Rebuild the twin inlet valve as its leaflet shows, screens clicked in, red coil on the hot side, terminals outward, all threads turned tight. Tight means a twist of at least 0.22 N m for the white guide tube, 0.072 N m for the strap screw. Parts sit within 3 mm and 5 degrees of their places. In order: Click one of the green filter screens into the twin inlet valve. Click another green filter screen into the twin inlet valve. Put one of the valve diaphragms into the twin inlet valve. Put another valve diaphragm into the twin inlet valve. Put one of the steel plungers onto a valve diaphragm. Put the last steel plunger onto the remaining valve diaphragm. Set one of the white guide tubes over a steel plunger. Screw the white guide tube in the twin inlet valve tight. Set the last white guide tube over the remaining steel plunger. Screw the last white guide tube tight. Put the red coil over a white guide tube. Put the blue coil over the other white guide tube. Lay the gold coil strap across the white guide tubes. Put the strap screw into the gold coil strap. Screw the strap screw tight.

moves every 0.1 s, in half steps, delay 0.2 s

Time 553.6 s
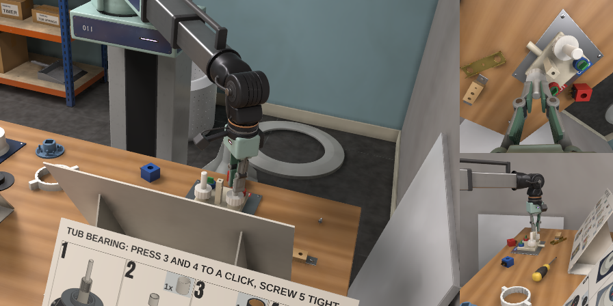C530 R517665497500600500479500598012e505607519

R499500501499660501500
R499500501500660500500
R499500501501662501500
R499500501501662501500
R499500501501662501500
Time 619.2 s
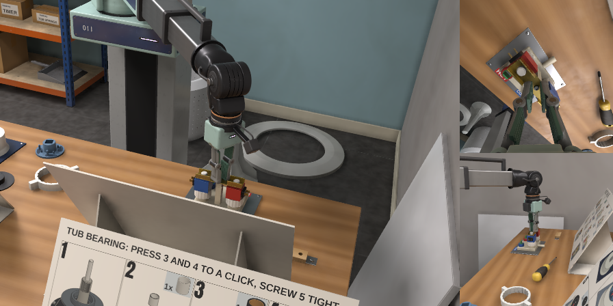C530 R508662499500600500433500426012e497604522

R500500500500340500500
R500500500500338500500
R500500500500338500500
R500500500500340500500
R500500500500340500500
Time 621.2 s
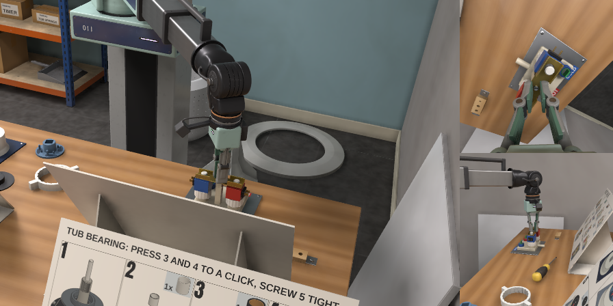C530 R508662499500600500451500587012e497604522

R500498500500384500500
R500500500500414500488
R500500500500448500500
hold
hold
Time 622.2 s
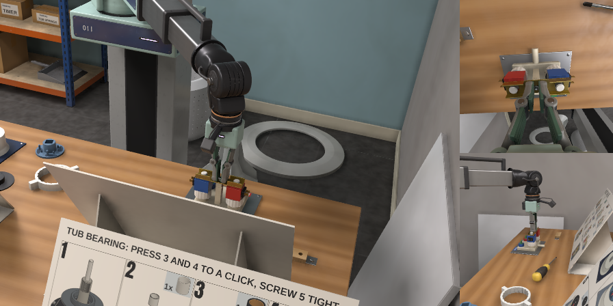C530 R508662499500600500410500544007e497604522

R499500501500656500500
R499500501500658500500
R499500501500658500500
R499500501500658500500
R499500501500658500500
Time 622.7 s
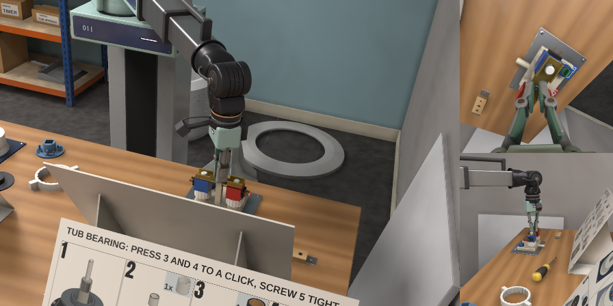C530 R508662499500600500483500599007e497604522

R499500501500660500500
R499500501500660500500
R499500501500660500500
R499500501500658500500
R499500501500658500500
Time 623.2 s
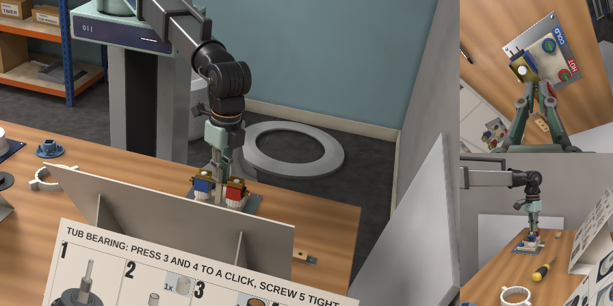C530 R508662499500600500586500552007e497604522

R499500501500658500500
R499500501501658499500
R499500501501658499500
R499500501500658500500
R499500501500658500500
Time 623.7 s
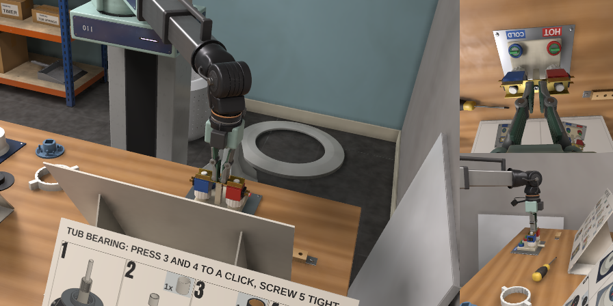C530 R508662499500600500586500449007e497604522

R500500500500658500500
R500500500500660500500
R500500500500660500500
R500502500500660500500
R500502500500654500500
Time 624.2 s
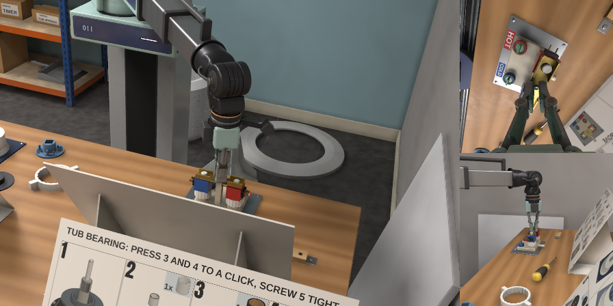C530 R508662499500600500494500400007e497604522

R500502500500630500500
R500500500500598500500
R500500500500558500500
R500500500500530500500
hold
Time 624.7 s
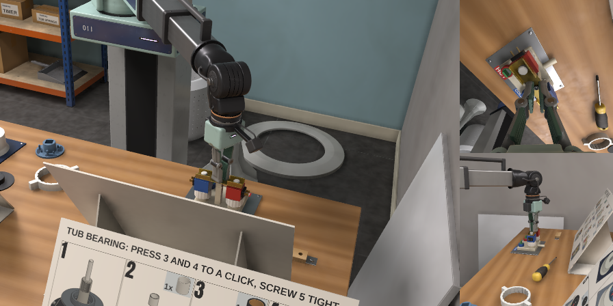C530 R508662499500600500422500437007e497604522

hold
hold
hold
R500500500500500500510
R500500500500500500505
hold
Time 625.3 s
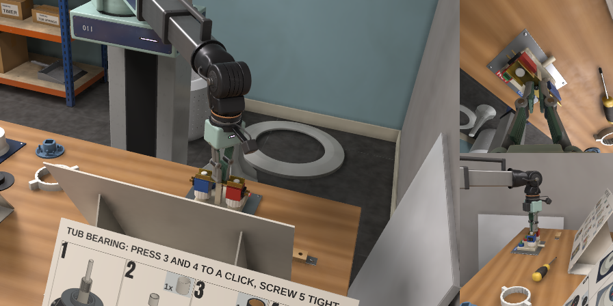C530 R508662499500600500419500441008e497604522

R500502500
hold
hold
R500500500500472500500
R500500500500426500500
R500500500500382500500
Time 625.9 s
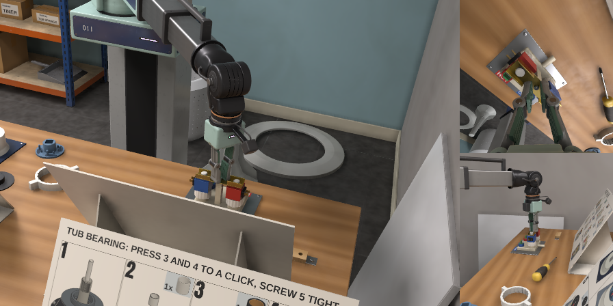C530 R508662499500600500419500441013e497604522

R500500500500354500500
R500500500500344500500
R500500500500340500500
R500500500500340500500
R500500500500338500500
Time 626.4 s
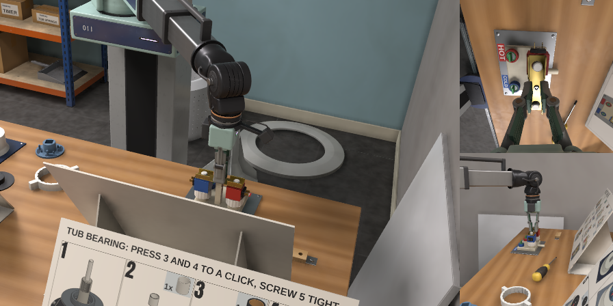C530 R508662499500600500500500400013e497604522

R500500500500338500500
R500500500500338500500
R500500500500340500500
R500500500500340500500
R500500500500340500500
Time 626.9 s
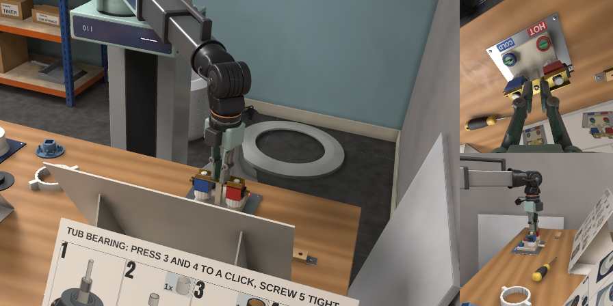C530 R508662500500600500590500455013e497604522

R500500500500338500500
R500500500500338500500
R500500500500338500500
R500500500500338500500
R500500500500340500500
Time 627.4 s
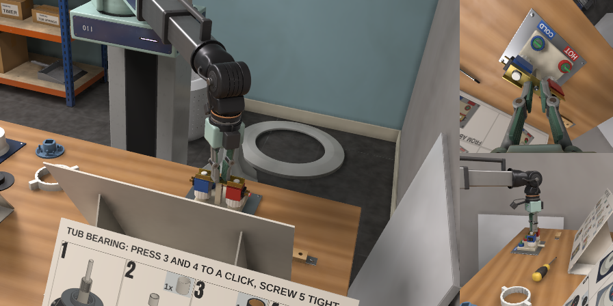C530 R508662500500600500586500551013e497604522

R500500500500340500500
R500500500500340500500
R500500500500338500500
R500500500500338500500
R500500500500342500500
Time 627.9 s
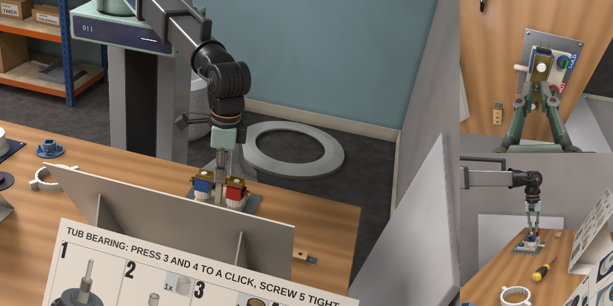C530 R508662500500600500494500600013e497604522

R500500500500350500500
R500500500500370500500
R500500500500398500500
R500500500500430500487
hold
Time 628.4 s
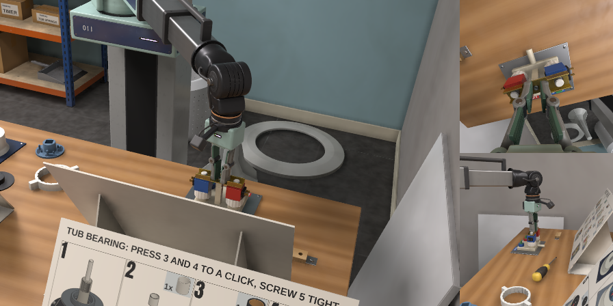C530 R508662500500600500409500541013e497604522

hold
hold
hold
hold
R500500500500526500500
R500500500500572500500
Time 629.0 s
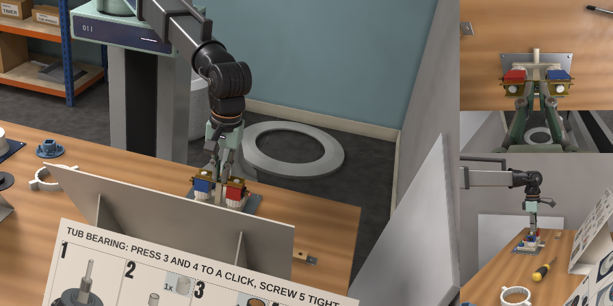C530 R508662499500600500403500526008e497604522

R500500500500616500500
R500500500500644500500
R499500501500654500500
R499500501500656500500
R499500501500658500500
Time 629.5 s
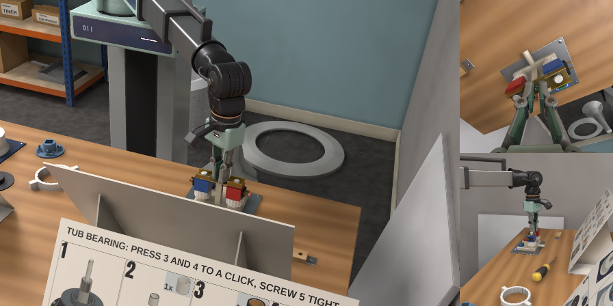C530 R508662499500600500435500576008e497604522

R499500501500658500500
R499500501500658500500
R499500501500658500500
R499500501501658501500
R499500501501660501500
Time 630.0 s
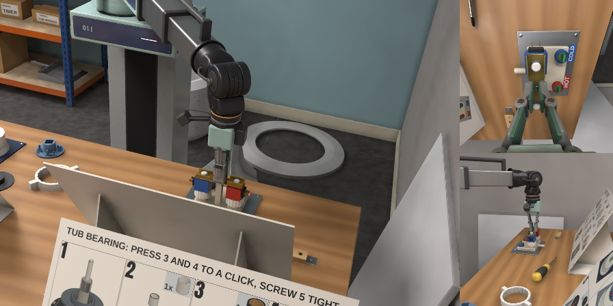C530 R508662499501600500536500593008e497604522

R499500501501660501500
R499500501501658501500
R499500501501658501500
R499500501500658500500
R499500501500658500500
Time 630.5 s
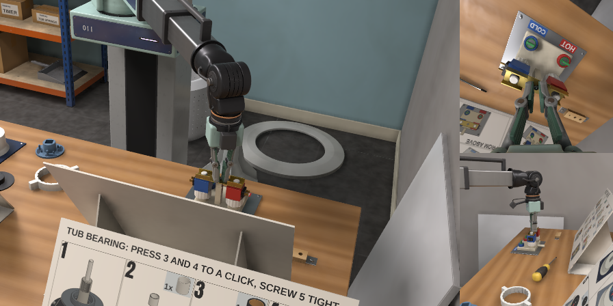C530 R508662499500600500599500511008e497604522

R499500501500658500500
R499500501500658500500
R499500501500660500500
R500500500500660500500
R500500500500660500500
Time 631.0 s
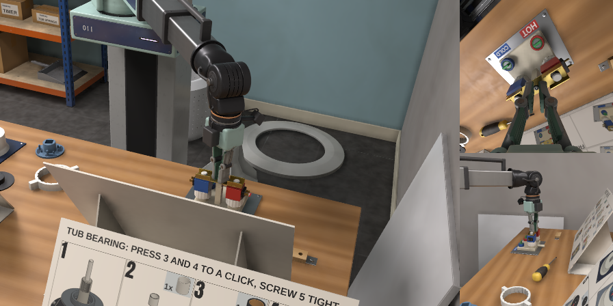C530 R508662499500600500557500418008e497604522

R500500500500658500500
R500500500500658500500
R500500500500644500500
R500500500500616500500
R500500500500578500500
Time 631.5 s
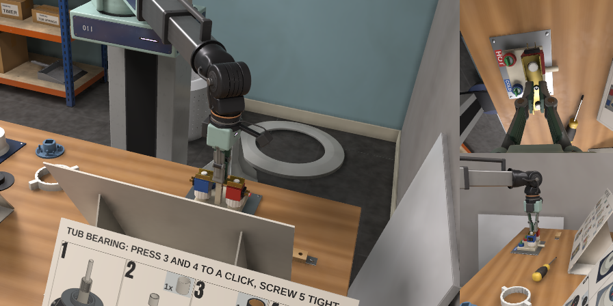C530 R508662499500600500445500417008e497604522

R500500500500544500500
hold
hold
hold
hold
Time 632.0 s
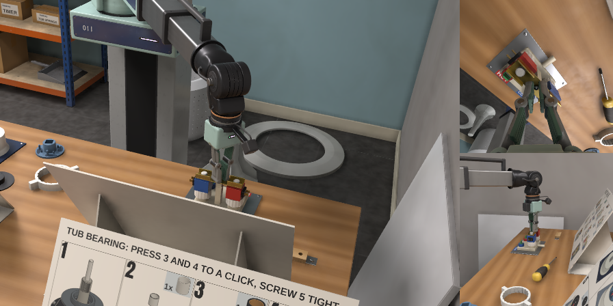C530 R508662499500600500419500441008e497604522

R500500500500500500510
R500500500500500500504
hold
hold
hold
hold
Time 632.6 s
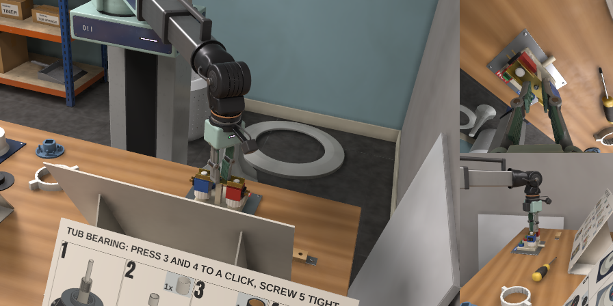C530 R508662500500600500419500441016e497604522

R500500500500492500500
R500500500500450500500
R500500500500402500500
R500500500500364500500
R500500500500348500500
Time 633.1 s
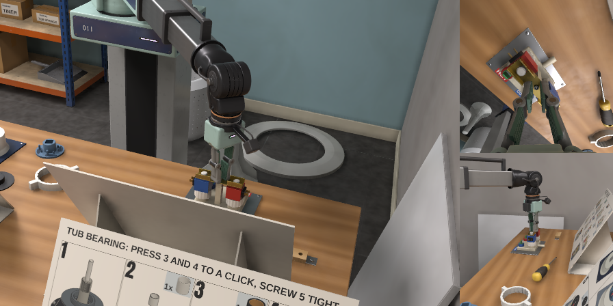C530 R508662500500600500433500426012e497604522

R500500500500342500500
R500500500500340500500
R500500500500338500500
R500500500500338500500
R500500500500338500500
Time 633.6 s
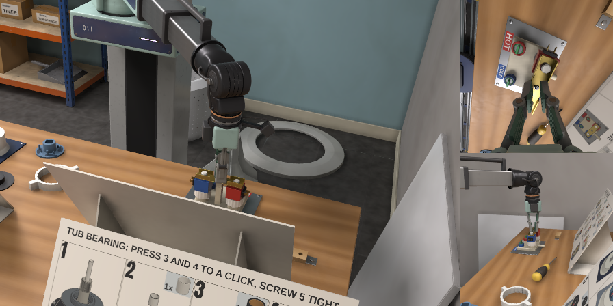C530 R508662500500600500533500406012e497604522

R500500500500340500500
R500500500500340500500
R500500500500340500500
R500500500500338500500
R500500500500338500500
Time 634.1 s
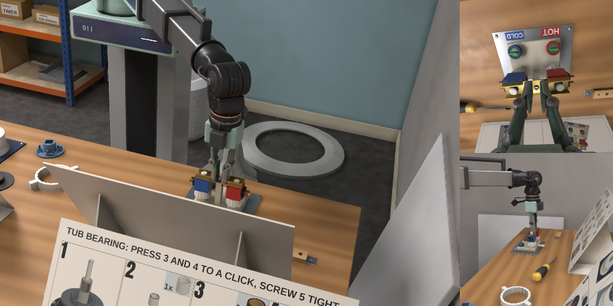C530 R508662500500600500597500476012e497604522

R500500500500338500500
R500500500500338500500
R500500500500340500500
R500500500500340500500
R500500500500340500500
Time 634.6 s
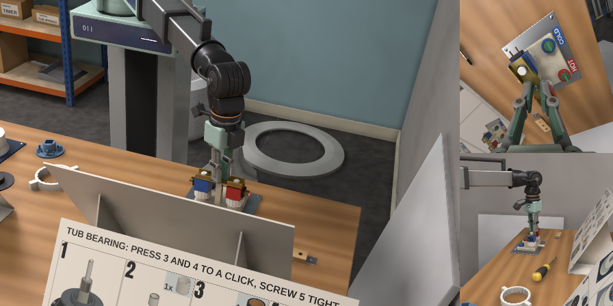C530 R508662500500600500565500576012e497604522

R500500500500338500500
R500500500500338500500
R500500500500340500500
R500500500500346500500
R500500500500358500500
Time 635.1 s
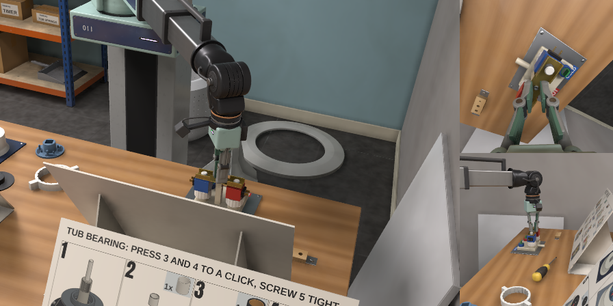C530 R508662500500600500452500587012e497604522

R500500500500384500500
R500500500500412500488
R500500500500448500500
R500500500500474500500
hold
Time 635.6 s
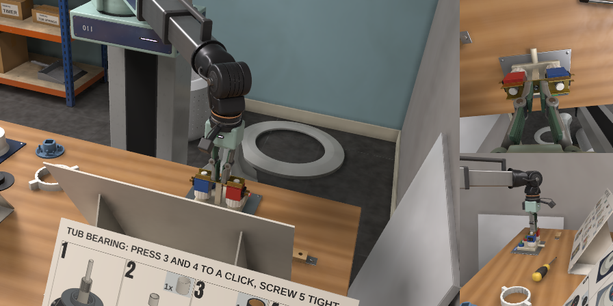C530 R508662499500600500404500529008e497604522

R500500500500506500500
R500500500500548500500
R500500500500596500500
R500500500500636500500
R500500500500654500500
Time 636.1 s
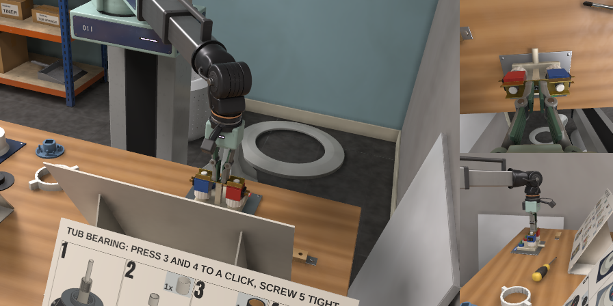C530 R508662499500600500410500544008e497604522

R499500501500660500500
R499500501500662500500
R499500501500662500500
R499500501500662500500
R499500501501662501500
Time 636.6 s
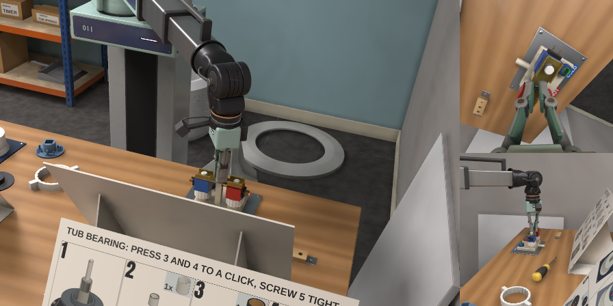C530 R508662499500600500485500599008e497604522

R499500501501662501500
R499500501501662501500
R499500501501662501500
R499500501500662500500
R499500501500662500500
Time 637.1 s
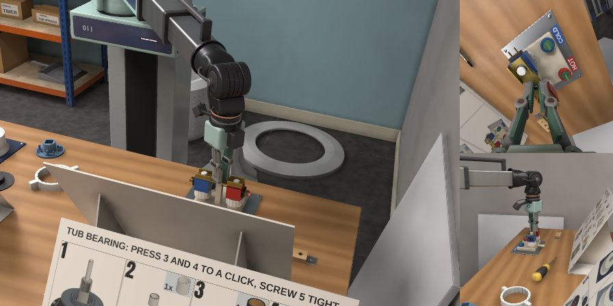C530 R508662499500600500588500548008e497604522

R499500501500662500500
R499500501500662500500
R499500501501662501500
R499500501500662500500
R499500501500662500500
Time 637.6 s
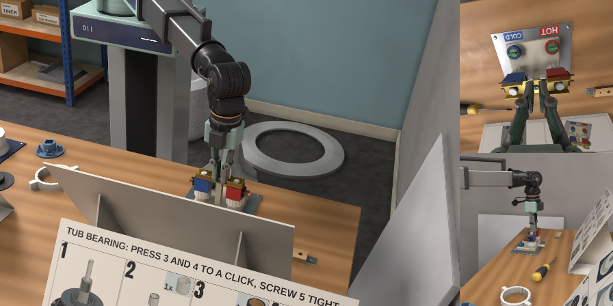C530 R508662499500600500582500443008e497604522

R500500500500660500500
R500500500500654500500
R500500500500644500500
R500500500500618500500
R500500500500588500510
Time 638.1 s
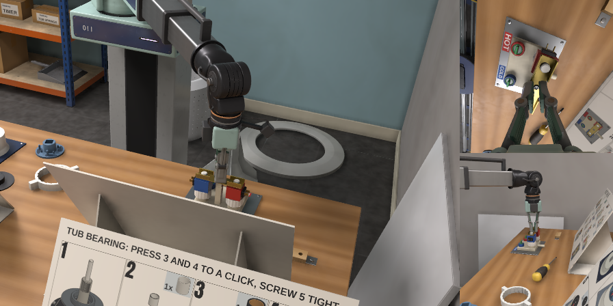C530 R508662499500600500489500401008e497604522

R500500500500554500504
hold
hold
R500500500500502500488
hold
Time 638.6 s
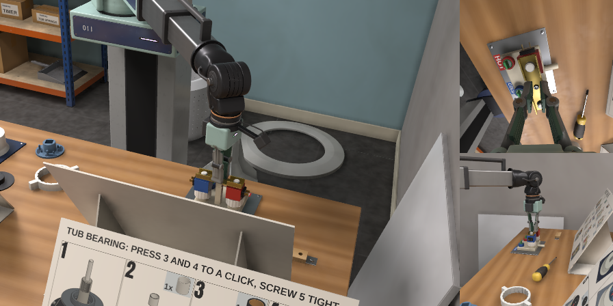C530 R508662499500600500451500413012e497604522

hold
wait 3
R500500500500512500500
R500500500500524500500
R500500500500534500500
R500500500500498500500
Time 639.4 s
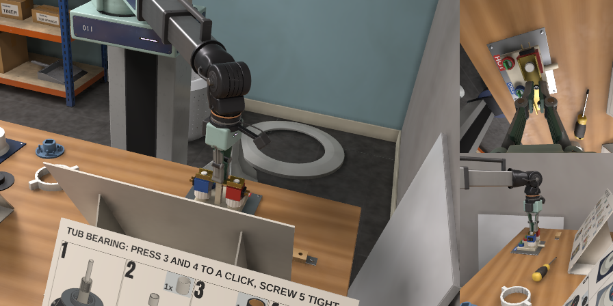C530 R508662500500600500449500414008e497604522

R500500500500488500500
hold
hold
hold
R500500500500498500510
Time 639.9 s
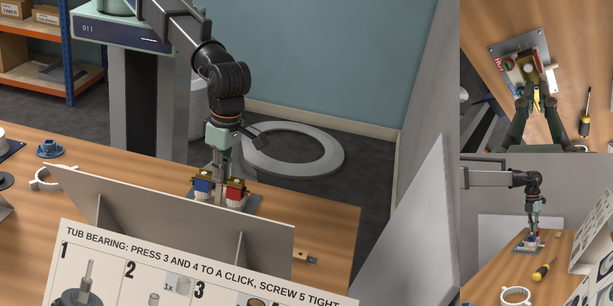C530 R508662500500600500447500415008e497604522

R500500500500500500505
hold
hold
hold
hold
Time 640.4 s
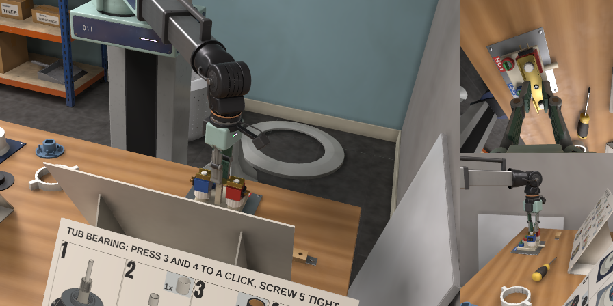C530 R508662500500600500447500415013e497604522

hold
R500486500
R500466500
R496444510494500497500
R490428521489500494500
R480426542479500490500
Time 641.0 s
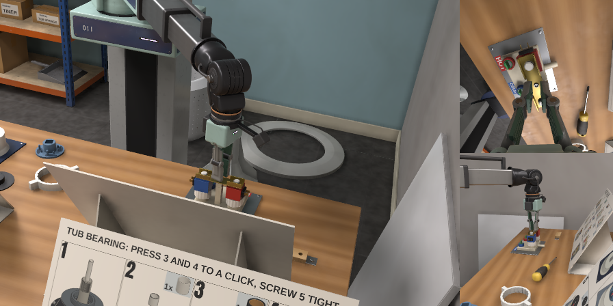C530 R508659499500600500447500415013e497602522

R470434561470500484500
R464446572463500483500
R460454579460500480537
R460456579458500480500
R461458578458500480500
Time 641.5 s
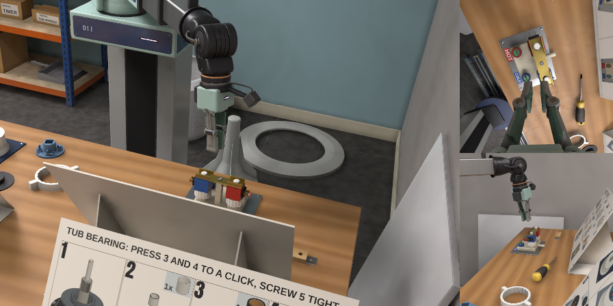C530 R503646511510598480447488416013e486591544

R464462572462500481500
R470468564468500484500
R476474549476500487500
R481482535482500490500
R489488523489500494500
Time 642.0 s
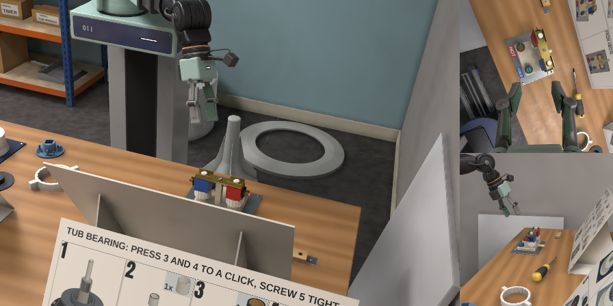C530 R496638525521588457444475421050e473589571

hold
hold
hold
hold
hold
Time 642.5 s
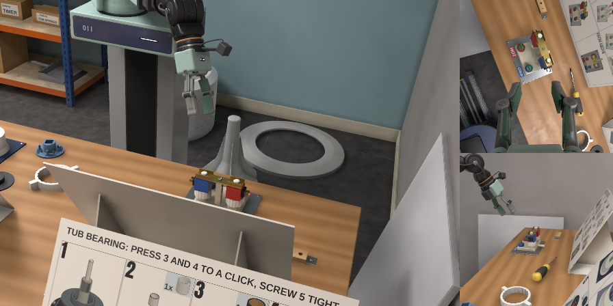C530 R494637527523585453444472422050e470589577

hold
hold
hold
hold
hold
